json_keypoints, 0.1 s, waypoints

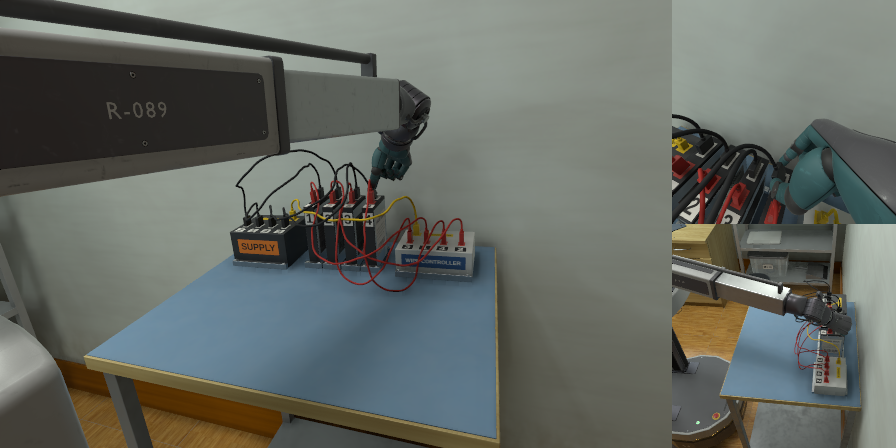R 864 -90 176, -2 45 -89, 100 -1 -3, 3, tips 14 31 121, 15 65 123, 7 33 70, -8 28 64, -17 31 56. Base. Camera 3 -329 386, 88 35 -31, 34 -94 -9
{"arm": {"points": [866.6, -143.7, 283.1, 852.3, -90.0, 176.1, 875.2, -90.3, 175.3], "thumb": [14.2, 31.1, 121.4], "index": [15.3, 65.4, 122.6], "middle": [6.9, 32.7, 69.9], "ring": [-8.3, 28.3, 63.6], "little": [-17.3, 31.0, 55.9]}, "base": [0.0, 0.0, 0.000]}

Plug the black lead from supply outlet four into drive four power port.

{"arm": {"points": [861.0, -146.8, 283.9, 851.9, -97.0, 174.7, 871.9, -97.3, 174.7], "thumb": [16.2, 44.1, 117.9], "index": [17.3, 52.5, 120.1], "middle": [6.8, 32.9, 69.4], "ring": [-8.7, 28.4, 62.4], "little": [-16.4, 30.8, 57.9]}, "base": [-0.1, 0.0, 0.000]}
